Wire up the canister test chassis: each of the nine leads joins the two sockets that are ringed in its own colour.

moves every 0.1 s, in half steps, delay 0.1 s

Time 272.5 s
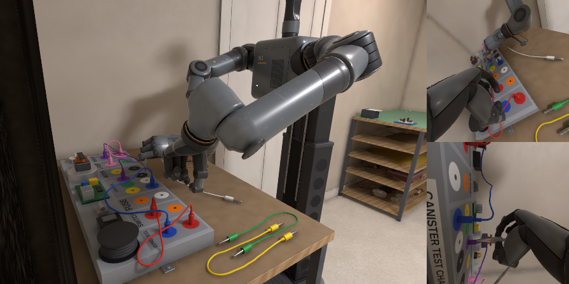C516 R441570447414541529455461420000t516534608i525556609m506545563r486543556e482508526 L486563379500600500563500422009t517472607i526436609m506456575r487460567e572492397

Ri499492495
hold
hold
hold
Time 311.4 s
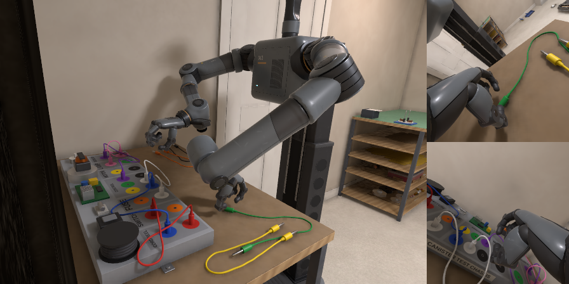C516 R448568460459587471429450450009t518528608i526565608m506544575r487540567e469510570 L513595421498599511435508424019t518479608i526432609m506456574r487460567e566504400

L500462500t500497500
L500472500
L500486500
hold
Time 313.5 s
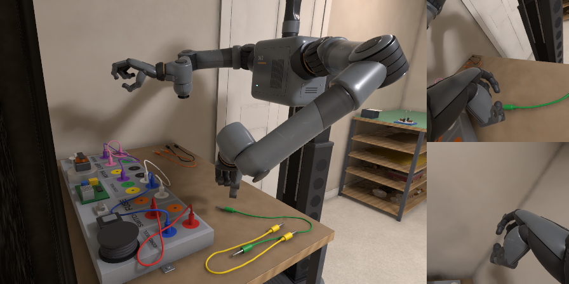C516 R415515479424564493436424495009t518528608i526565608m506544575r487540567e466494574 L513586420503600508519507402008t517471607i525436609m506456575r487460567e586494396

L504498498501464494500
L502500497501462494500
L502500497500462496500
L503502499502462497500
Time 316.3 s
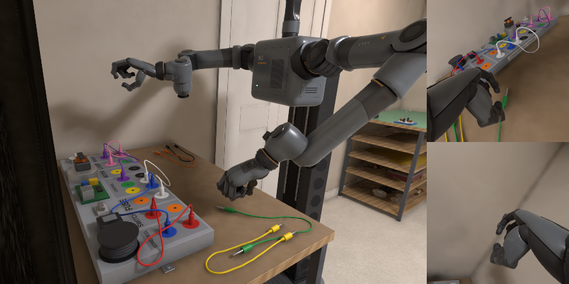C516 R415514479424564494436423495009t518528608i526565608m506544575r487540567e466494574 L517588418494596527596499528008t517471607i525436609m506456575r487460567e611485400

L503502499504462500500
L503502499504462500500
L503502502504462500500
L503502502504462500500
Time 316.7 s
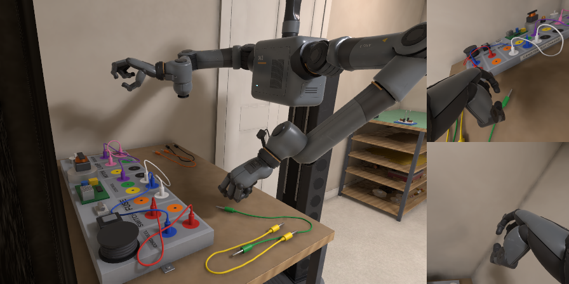C516 R415514479424564494436423495009t518528608i526565608m506544575r487540567e466494574 L517588418486595528585497553008t517471607i525436609m506456575r487460567e612487401

L503502502506464501500
L503504502506462501500
L502502501504462500500
L502502501504464500500
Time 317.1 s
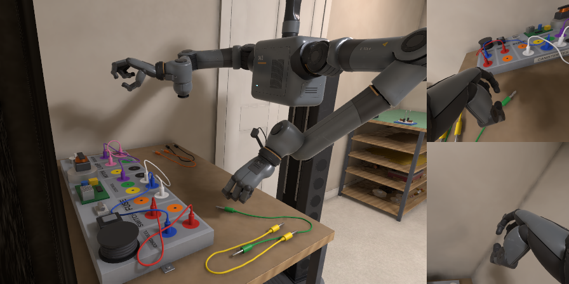C516 R415514479424564494436423495009t518528608i526565608m506544575r487540567e466494574 L517589418477594526564494577008t517471607i525436609m506456575r487460567e613490401

L502502504503464502500
L502504504505462503500
L503502502505462503500
L502502501503462502500
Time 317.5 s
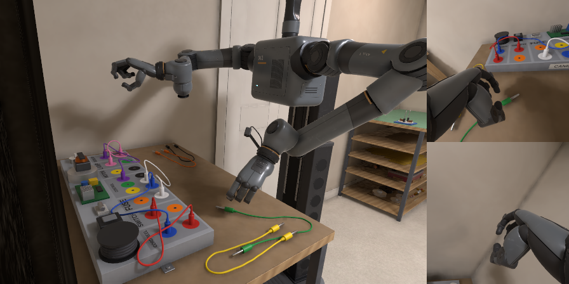C516 R415514479424564494436423495009t518528608i526565608m506544575r487540567e466494574 L517589419469592522540492591008t517471607i525436609m506456575r487460567e613495401

L502502501503462502500e490534501
L503504502502462504500
L502506501502466504500
L502512501503478502500
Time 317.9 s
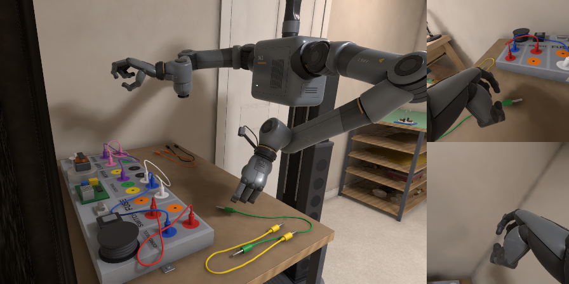C516 R415514479424564494436423495009t518528608i526565608m506544575r487540567e466494574 L518590418462591515514490599008t517471607i525436609m506456575r487460567e611503402

L503516499
L503512499
hold
hold
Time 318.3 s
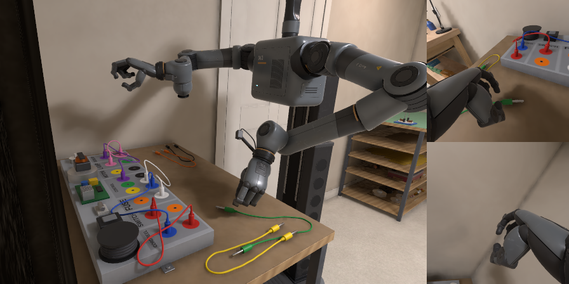C516 R415514479424564494436423495009t518528608i526565608m506544575r487540567e466494574 L518592418459591512504488599008t517471607i525436609m506456575r487460567e611507402

hold
L493514500
L487530502
L486534503
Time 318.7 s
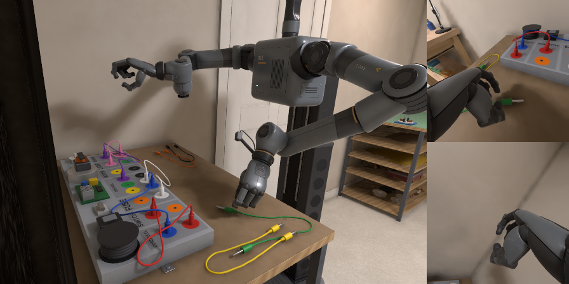C516 R415514479424564494436423495009t518528608i526565608m506544575r487540567e466494574 L517595418459591512504488599008t517471607i525436609m506456575r487460567e611508402

L490530501500498500500e486526503
L494526501
L497522501
L500518500
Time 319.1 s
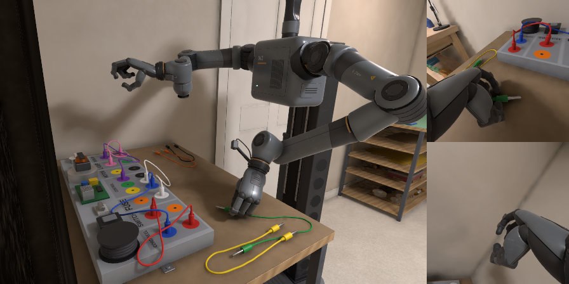C516 R415515479424564494436424495009t518528608i526565608m506544575r487540567e466494574 L515601419459591512503488599008t517471607i525436609m506456575r487460567e608514404

L501516498
L502510501
Lt500500501i500499501
Li500499501
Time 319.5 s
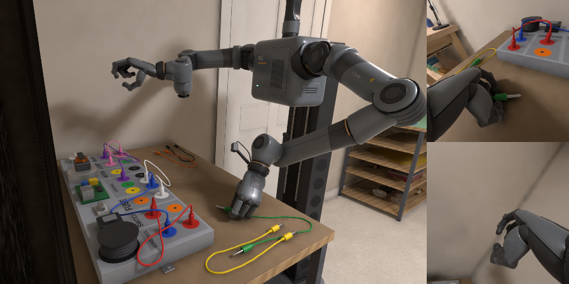C516 R415514479424564494436423495009t518528608i526565608m506544575r487540567e466494574 L515602419459590512504489599008t517471607i525437608m506456575r487460567e608516404

hold
Lt500498501i500501501
Lt500496501i500504501
hold
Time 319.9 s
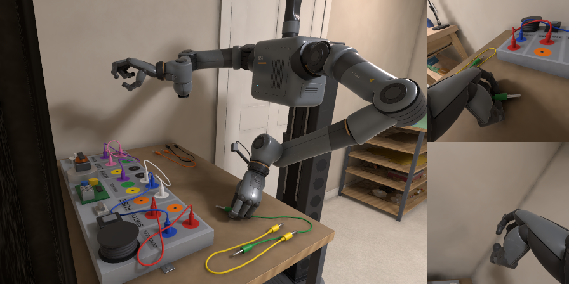C516 R415514479424564494436423495009t518528608i526565608m506544575r487540567e466494574 L515602419459590512504489599007t517471607i525437608m506456575r487460567e608516404

Li500504500
Li500505500
hold
Lt500500499i500502499
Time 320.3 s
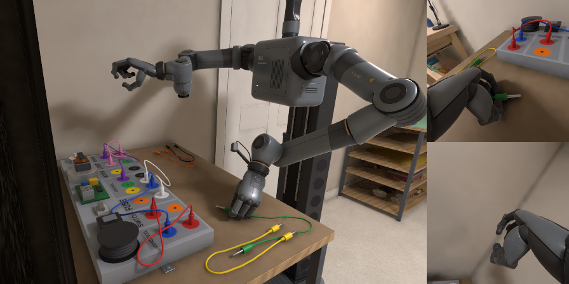C516 R415514479424564494436423495009t518528608i526565608m506544575r487540567e466494574 L515602419459590512504489599002t518468607i525442609m506456575r487460567e608516404

Lt501492497i500508496m500500498r500500498
Lt502485493i499514491m500500497r500500497
Lt502483492i499515491
Lt502483493m500500497r500500497
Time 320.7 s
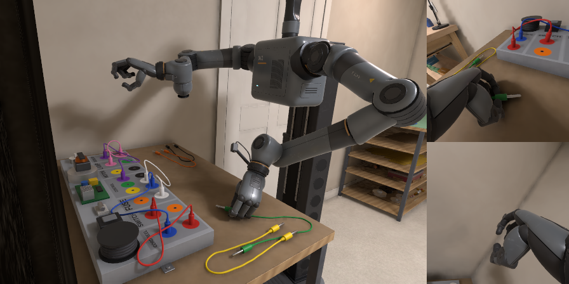C516 R415514479424564494436423495009t518528608i526565608m506544575r487540567e466494574 L515603419459590512504488599000t518467606i525444607m506456572r487460564e608516404

Li499514492m500500497r500500497
Lm500500497
Lm500500497r500500497
L504506498
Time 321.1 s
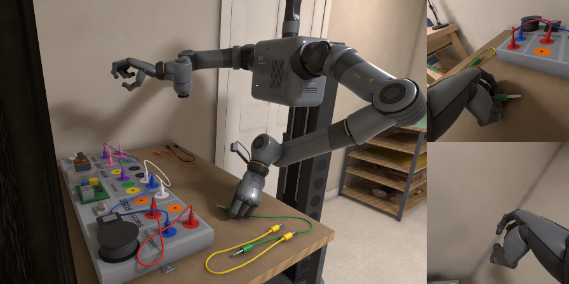C516 R415514479424564494436423495009t518528608i526565608m506544575r487540567e466494574 L515603419459590512504488599000t517466606i525444607m506456569r487460561e608516404

L504498498m500500497r500499497
L504486498
L500470500t503483492i499515491m500500497r500499498
L500460500t503487494i499513493r500499498
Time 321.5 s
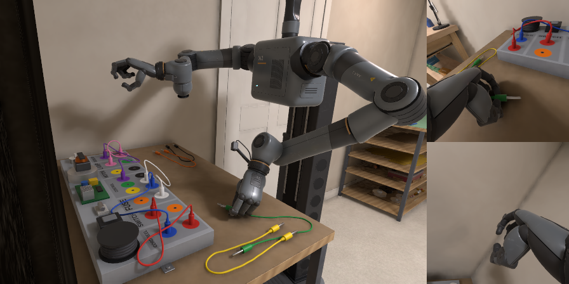C516 R415515479424564494436424495009t518528608i526565608m506544575r487540567e466494574 L515602419460591512503488599000t516466606i525444608m506456566r487459558e608515404

L499464502t503491497i499509496m500499498
L500474500t503493497i499508496r500499499
L498486499m500499499
Lt503492497
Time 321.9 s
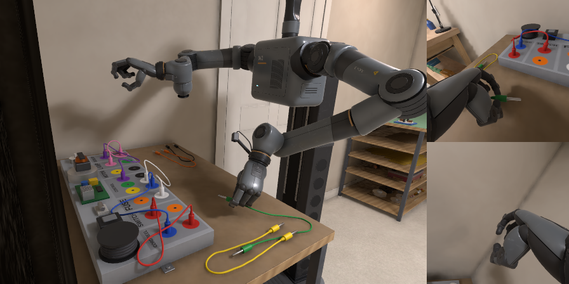C516 R415514479424564494436423495009t518528608i526565608m506544575r487540567e466494573 L515594419459591512503488599000t515466607i525444608m506455564r486458556e609511403

hold
hold
L493476503487504494500e486500496
L487454506475508491500e475504494
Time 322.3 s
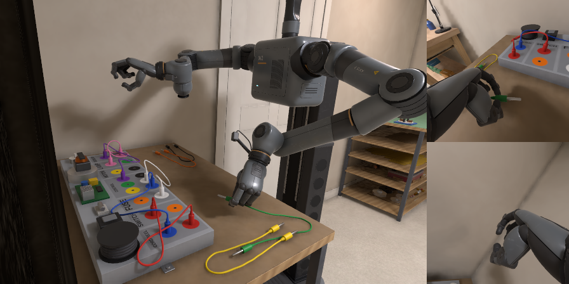C516 R415514479424564494436423495009t518528608i526565608m506544575r487540567e466494574 L515594419459591512503488599000t515467607i525444608m506455563r486457556e609511403

L483446508469510490500t503490496
L484450507467510489500t503489495i499510495
L486450508465510488500t504487494i499512493
L487450506465510488500t504485493i499513492
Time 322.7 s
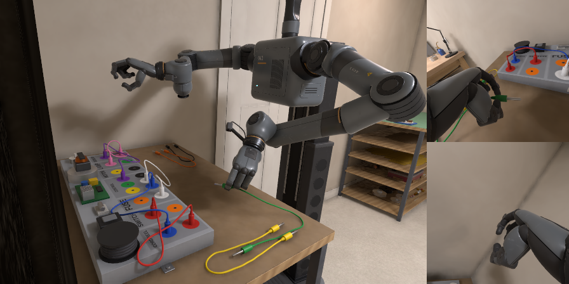C516 R415515479424564494436424495009t518528608i526565608m506544575r487540567e466494574 L512582419467594492511512599000t515466607i525444609m506455563r486457556e604513402

L488450504466510491500t504484492i499514491
L490450505466510491500t505482490i499516489
L492450505465510492500t505482491e471506498
L492450505465510492500t505484492i499514491e470500496
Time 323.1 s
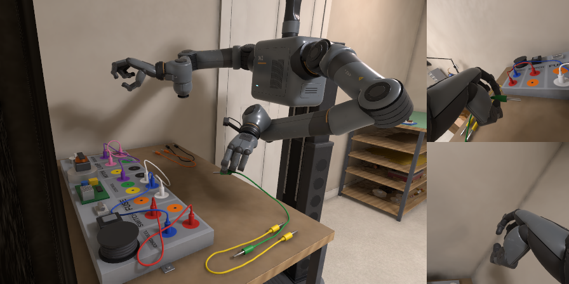C516 R415514479424564494436423495009t518528608i526565608m506544575r487540567e466494574 L510571420472591470520536591000t515466607i525445608m506455563r486457556e598517402

L493450503465510492500t504489495i499510494
L493450503465510492500t504493497i500507496m500500499r500499499
L495452504465510495500r500499500
L496450502465510495500e493508503
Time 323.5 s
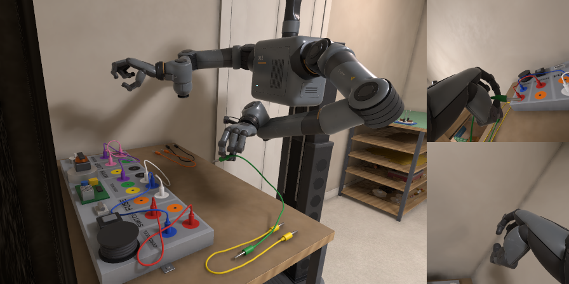C516 R415514479424564494436423495009t518528608i526565608m506544575r487540567e466494574 L509561420473583452528554579000t515466607i525444609m506455563r486457556e592517401

L496450502465510495500t503491496i499508495m500500501e502512504
L498450503464510497500e502510504
L499450502464510497500t503489495i499510494e504502500
L499450502464510497500t503487494i499512493e507498500
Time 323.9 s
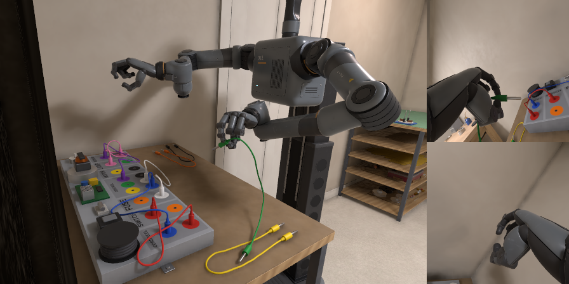C516 R415514479424564494436423495009t518528608i526565608m506544575r487540567e466494574 L508549420470567432536574557000t516467607i525444609m506455563r486457556e591518402

L499452502463510499500t502491496i499508496e513498498
L499452502463512499500e514494499
L499450502463512499500t503491496e515488498
L499448502464510501500e518488497
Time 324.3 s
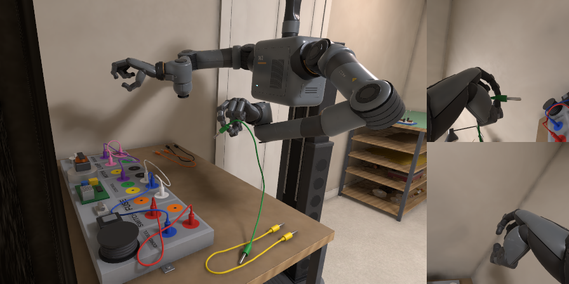C516 R415515479424564494436424495009t518528608i526565608m506544575r487540567e466494574 L507537420465547419541585533000t515466607i525444609m506455563r486456556e593518402

L497450501464510501500e520486498
L499452502464510501500e521482496
L498450503464512501500e524478496
L498450503466512502500e523476498
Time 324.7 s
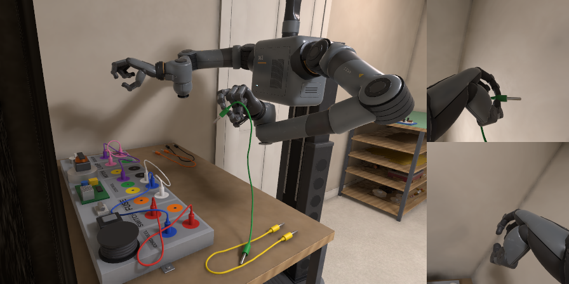C516 R415515479424564494436423495009t518528608i526565608m506544575r487540567e466494574 L507526420458524412541591506000t515466607i525444609m506455563r486456556e597514401

L499450506465510504500i499508495
L498452508465510504500
L497452512465512504500
L498452515464512506500
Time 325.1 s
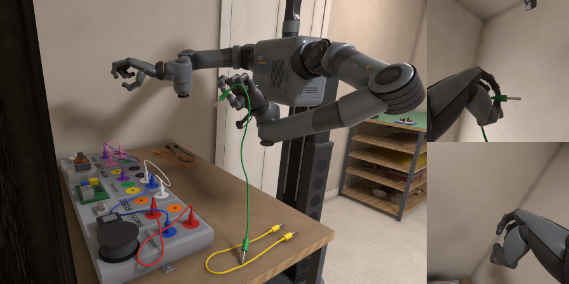C516 R415514479424564494436423495009t518528608i526565608m506544575r487540567e466494574 L506516421452503412539590482000t515466607i525444609m506455563r486456556e601508400

L497454520464510506500
L494458525465510507500
L494462529465510507500
L494464536467510508500
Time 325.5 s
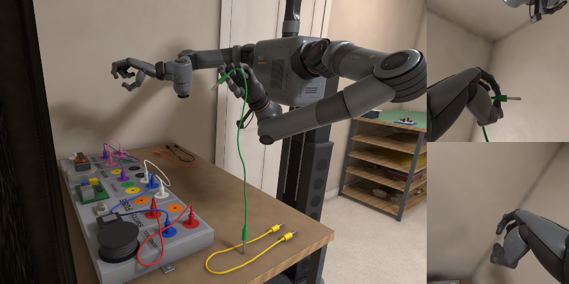C516 R415514479424564494436423495009t518528608i526565608m506544575r487540567e466494574 L505505425446478419532584456000t515466607i525444609m506455563r486456556e601501399

L491462556478508505500
L488460577489504503500
L486464592e447558502
L488470591t503490496i499509495e434566511
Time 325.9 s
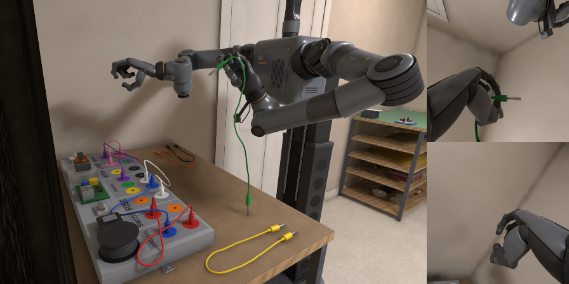C516 R415514479424564494436423495009t518528608i526565608m506544575r487540567e466494573 L503495440443462427526576441000t515466607i525444609m506455563r486456556e597503398

L492482559t503488495i499511494
L496494521t503486493i499512492
Lt503487494i499511493
Lt503492497i499507496m500500499
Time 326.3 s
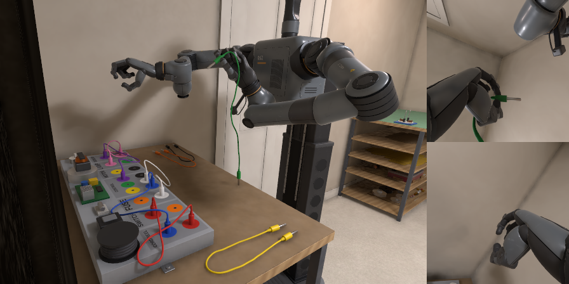C516 R414515479424564494436424495009t518528608i526565608m506544575r487540567e466494574 L501492450443462427526576440000t515466607i525445609m506455563r486456556e588513400

Lt504491497i500508496
hold
Lt503491496
L500502500
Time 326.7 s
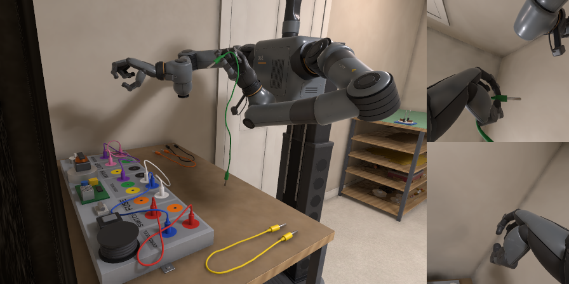C516 R415514479424564494436423495009t518528608i526565608m506544575r487540567e466494574 L502492450443462427526576440000t515467608i525444609m506455563r486456556e588513400

L500502500
hold
hold
hold
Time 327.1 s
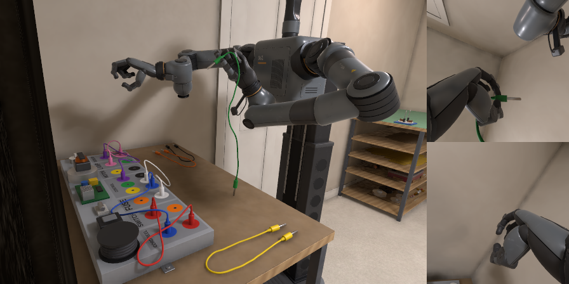C516 R415514479424564494436423495009t518528608i526565608m506544575r487540567e466494574 L502492450443462427526576440000t515467608i525444609m506455562r486456556e588513400

hold
L494490541
L489480583
L485476604
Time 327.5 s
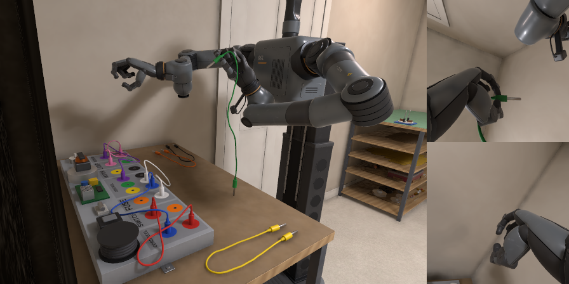C516 R415514479424564494436423495009t518528608i526565608m506544575r487540567e466494573 L501491455443462427526576440000t515467608i525444609m506455562r486456556e586516401

L482476606500500500500t503489495i499510494m500500501e401578561
L484476603t504487494i499512493e400566570
L487478598t504485493i499513492e411554576
L490480585t504483492i499514491e426542574
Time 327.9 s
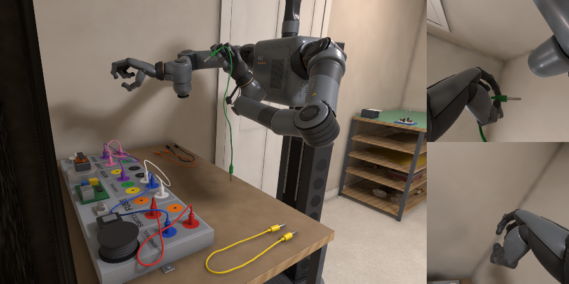C516 R414515479424564494436424495009t518528608i526565608m506544575r487540567e466494574 L498487475443462427526576441000t515466608i525445609m506455563r486456556e565533414

L492488570501502498500t505482491i499516490e444528564
L492526540502504492500t505483491i499515490e485520533
L493568512504508486500t504488494i499512493m500500499e521516504
L494594499506510483500t503491496i499509495e540514489
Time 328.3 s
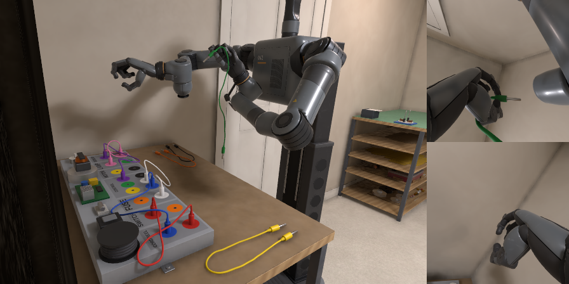C516 R414514479424564494436424495009t518528608i526565608m506544575r487540567e466494573 L496489491441465427528576441000t515466607i525445609m506455563r486456556e554540427

L493602496507510481500e542512488
L492606498507510481500t504491496e541510490
L491606499505510480500t504490496m500500501e537508490
L488606500505512480500t504488494i499511493
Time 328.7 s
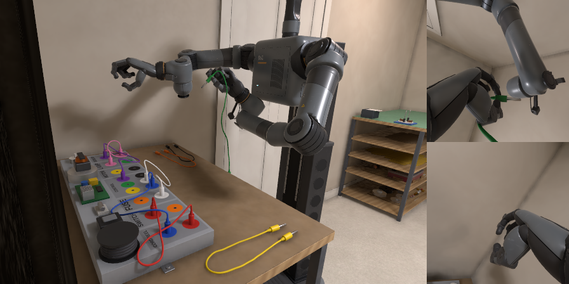C516 R415514479424564494436423495009t518528608i526565608m506544575r487540567e466494574 L494511490432477431534574442000t515466608i525445609m506455562r486456556e563543425

L484604499505510480500t503489495i499510494
L473600498505510480500t504488494i499511493
L458592495505510480500t504486493i499513492
L438580494504510479500t505484492i499514491e488496500
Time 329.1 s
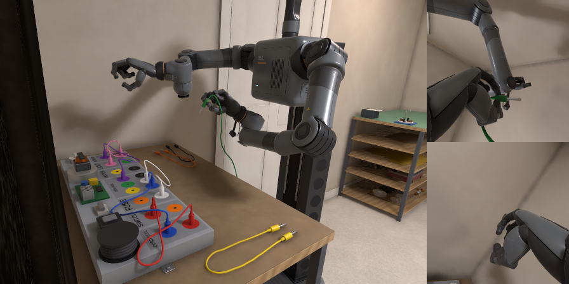C516 R415514479424564494436423495009t518528608i526565608m506544575r487540567e466494574 L489533490424490436540571442000t515466608i525445609m506455563r486456556e569545424

L422566494504510479500t505482491i499516490e473492502
L409548496504510479500t505481490i499517489
L401532493504512479500
L398520494504512479500i499517488
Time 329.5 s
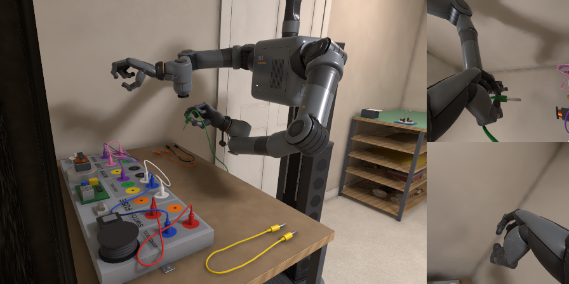C516 R415514479424564494436424495009t518528608i526565608m506544575r487540567e466494574 L471547489419503441546566440000t514466608i525445609m506455563r486456556e564544425

L396516493504510479500
L394514493503510480500e449476506
L394514493501512479500e445472506
L394516493501512479500e447472510
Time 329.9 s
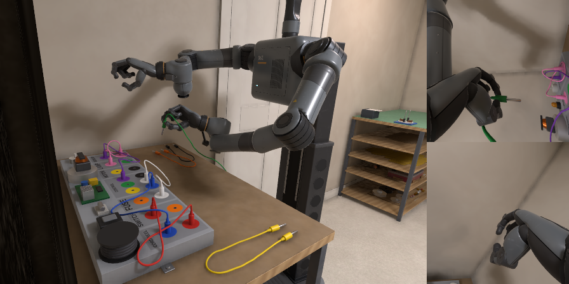C516 R415514479424564494436423495009t518528608i526565608m506544575r487540567e466494573 L449551488416516447551560438000t514466607i525445609m506455563r486456556e555540427

L397518495501512479500e447474517
L400524495501512479500e447474521
L404534495501512479500e448476527
L415544497501510479500e452478532
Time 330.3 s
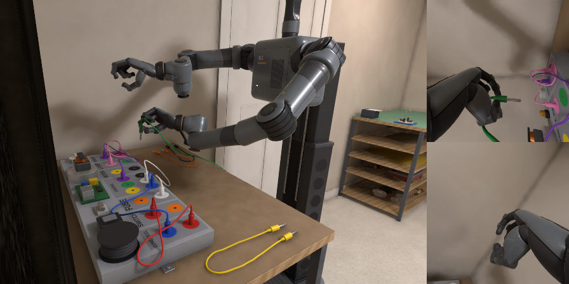C516 R415515479424564494436423495009t518528608i526565608m506544575r487540567e466494574 L427557487416529454554552434000t514466607i525445609m506455563r486456556e543535431

L431550497499510483500
L452552498499508490500
L471548501
L487532502
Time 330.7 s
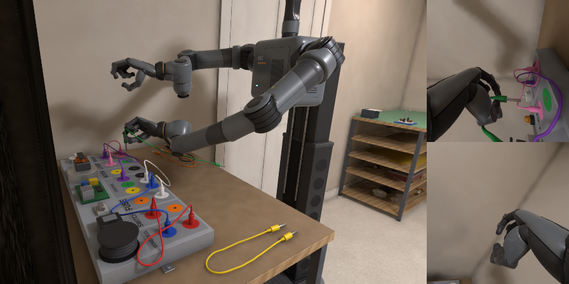C516 R415515479424564494436424495009t518528608i526565608m506544575r487540567e466494574 L413568487417536458555546431000t514466607i525445609m506455563r486456556e535532438

L494514501
Lt506483491i499516489
Lt505487494i499512493m500500499
Lt504491496i499509495r500500499
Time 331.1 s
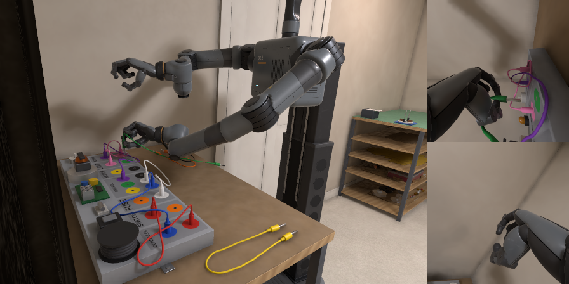C516 R415514479424564494436423495009t518528608i526565608m506544575r487540567e466494574 L412572487417536458555546430000t514466607i525445609m506455563r486456556e533532441

L500500500
hold
Lr500500501
hold
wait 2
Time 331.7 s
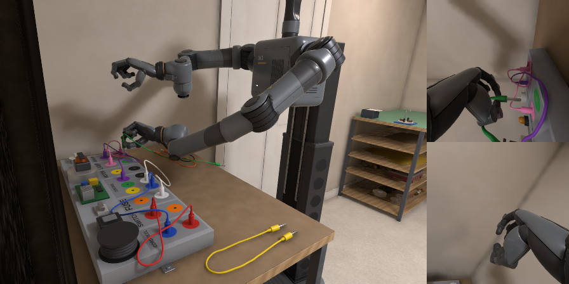C516 R415514479424564494436423495009t518528608i526565608m506544575r487540567e466494574 L412572487417536458555546430000t515466608i525445609m506455563r486456556e533532441

L502498501
hold
hold
hold
L502512501
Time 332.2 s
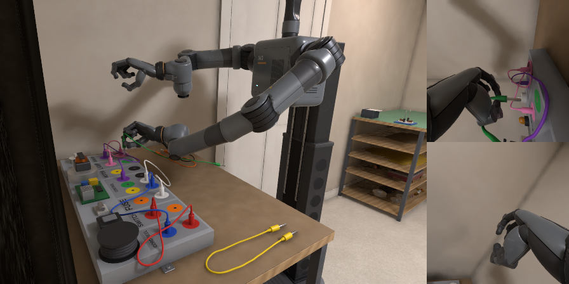C516 R415514479424564494436423495009t518528608i526565608m506544575r487540567e466494574 L412571487417536459555546430000t515466608i525445609m506455563r486456556e533532441

L502524504
L502528504
L502522504
L502516501
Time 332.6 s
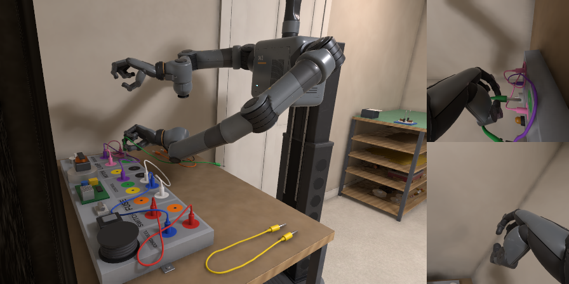C516 R415514479424564494436423495009t518528608i526565608m506544575r487540567e466494574 L413575488417536459555546430000t515466608i525445609m506455563r486456556e533533443

L502512501
L500510500
L500510500
L500510500
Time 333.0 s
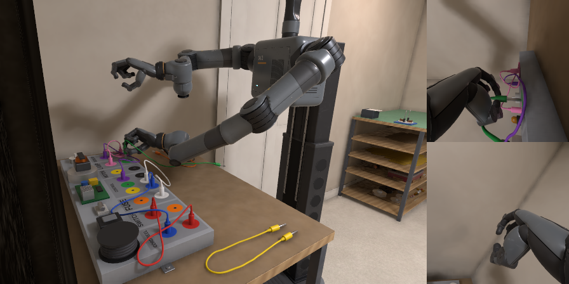C516 R415514479424564494436423495009t518528608i526565608m506544575r487540567e466494574 L413578488417536458555546430000t515466608i525445609m506455563r486456556e533533445

L500512500t504489495m500500501
L501512498t504487494i499511493
Lt505486494i499513492
Lt506484493i499515491
